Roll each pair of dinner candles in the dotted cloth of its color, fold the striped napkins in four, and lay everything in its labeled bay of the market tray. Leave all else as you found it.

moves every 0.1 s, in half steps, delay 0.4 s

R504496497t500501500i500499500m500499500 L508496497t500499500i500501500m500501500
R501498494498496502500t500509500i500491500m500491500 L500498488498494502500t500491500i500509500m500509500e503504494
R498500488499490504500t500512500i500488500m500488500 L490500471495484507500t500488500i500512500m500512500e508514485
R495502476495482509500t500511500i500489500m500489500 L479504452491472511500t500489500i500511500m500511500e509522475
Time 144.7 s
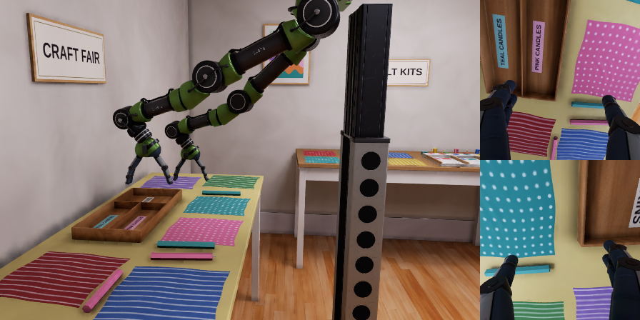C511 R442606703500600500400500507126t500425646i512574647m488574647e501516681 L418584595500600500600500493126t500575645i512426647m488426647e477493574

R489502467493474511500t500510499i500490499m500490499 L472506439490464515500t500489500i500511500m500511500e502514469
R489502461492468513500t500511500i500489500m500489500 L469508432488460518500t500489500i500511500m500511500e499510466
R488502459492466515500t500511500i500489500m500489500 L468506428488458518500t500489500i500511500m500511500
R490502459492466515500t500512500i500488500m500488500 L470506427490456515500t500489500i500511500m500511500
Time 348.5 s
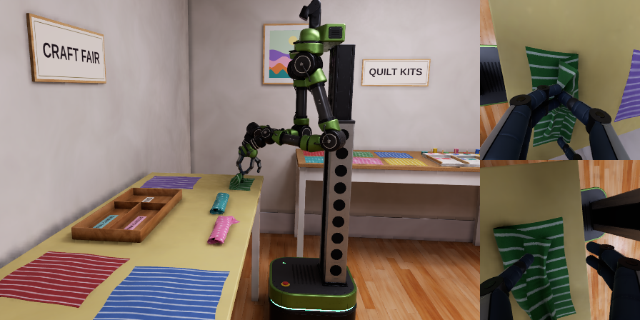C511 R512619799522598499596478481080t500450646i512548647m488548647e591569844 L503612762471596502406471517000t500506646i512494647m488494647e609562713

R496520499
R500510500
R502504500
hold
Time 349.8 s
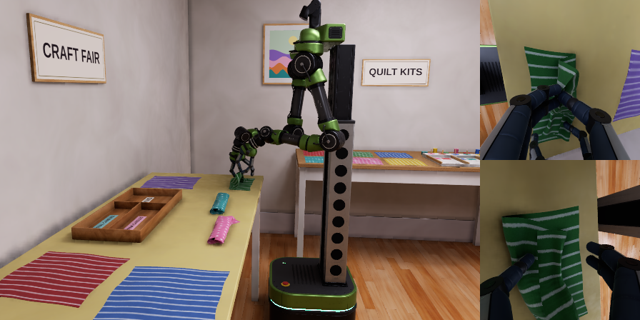C511 R505625797533594498592467481079t500452646i512548647m488548647e578569837 L501609762472596502405472516000t500506646i512494647m488494647e607564715

L462484501501498490500
L458490502499496490500
L458496500499496492500
L458500500499496494500
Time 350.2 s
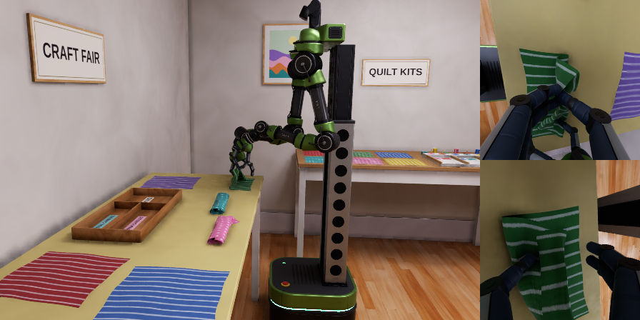C511 R505625797533594498592467481079t500452646i512548647m488548647e578569837 L498604762477597501404477515000t500506646i512494647m488494647e603565719

Rt500497500 L462502501499498494500
L466502501499498494500
L476502501
L484502500
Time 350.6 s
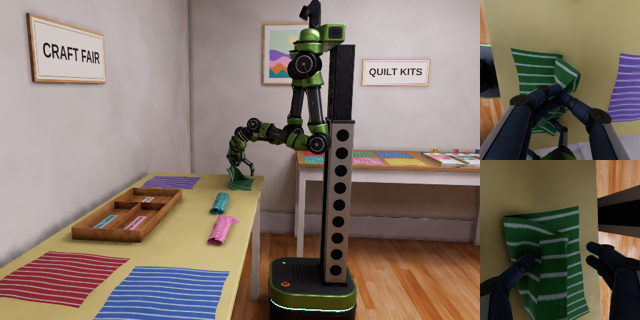C511 R505625797533594498592467481079t500452645i512548647m488548647e578569836 L490602762482598501402482513000t500505646i512494647m488494647e595568724

hold
hold
hold
R504498499496502499500t500497500
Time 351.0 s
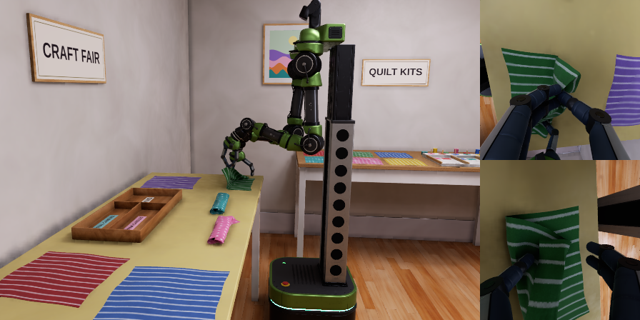C511 R505625797533594498592467481079t500452645i512548647m488548647e578569836 L484603762486599500402486512000t500505646i512494647m488494647e587569728

R505494495492504499500
R507490491490506499500t500497500
R510488484488508500500t500499500
R514486482488510500500t500501500
R517486479486510500500t500502500
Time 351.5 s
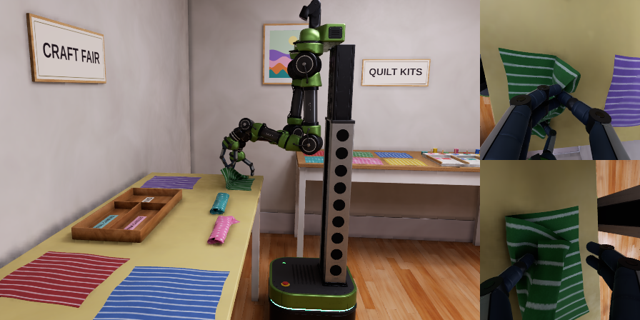C511 R505625797534594497592467481080t500451645i512548647m488548647e578569837 L483603762486599500402486512000t500505646i512494647m488494647e586569728

R519486479486512500500 L502498500502500500500
R519486481488510498500
R516488486490510499500t500501500
R513490492494506499500
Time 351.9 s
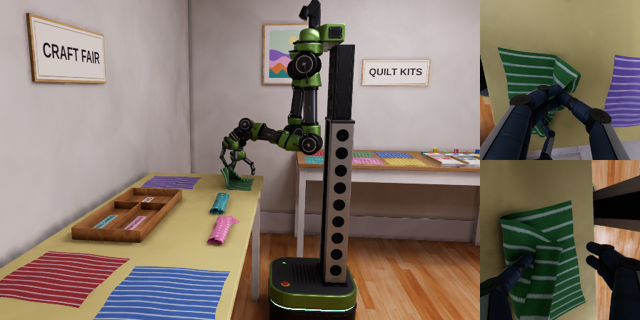C511 R507623794533594488591465479082t500449645i512548647m488548647e580569838 L483603762486599500402486512000t500505646i512494647m488494647e587569728

R507494495496504499500
hold
hold
hold
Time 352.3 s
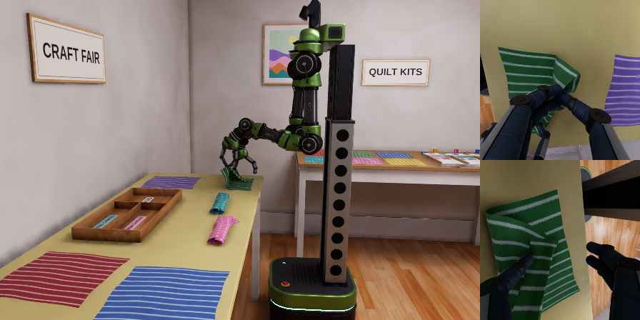C511 R509620791533592480590463476080t500450645i512548647m488548647e583569839 L483603762486599501402486512000t500505646i512494647m488494647e587569729

R501496506502498502500 L512502500498500502500
R498492514507496503500 L522506499499500504500
R498488525511492506500 L536512499499502506500
R494486531515488508500 L544516498501502508500
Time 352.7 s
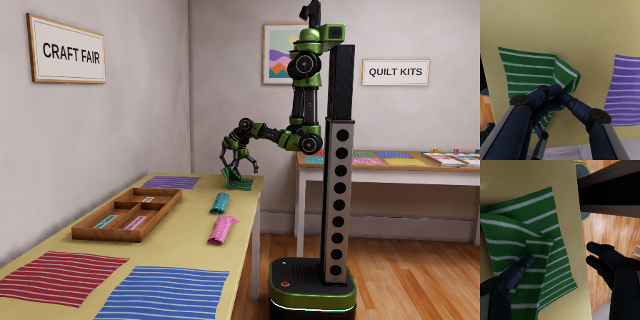C511 R510620790533592478589462476080t500451645i512548647m488548647e583569839 L483603762486599501402486512000t500505646i512494647m488494647e587569729

R493490537515488508500 L550522497501502510500
R490496540513488506500 L550526495502502512500
R490504542511490506500 L548532495502500512500
R490508540509492507500 L544534496502498512500
